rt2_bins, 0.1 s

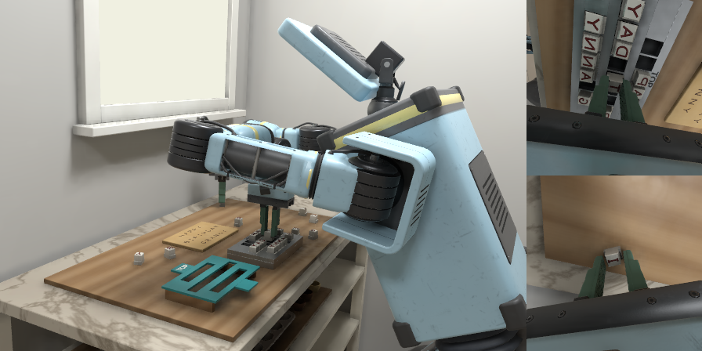R 705 -239 42, -1 0 -100, -54 84 0, 27. L 381 22 67, -1 -1 -100, 100 8 -1, 17. Base. Camera -176 1075 471, 47 -85 -21, -87 -49 5

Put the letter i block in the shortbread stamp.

0 128 128 127 128 128 128 192 128 128 126 128 128 128 227 128 128 128
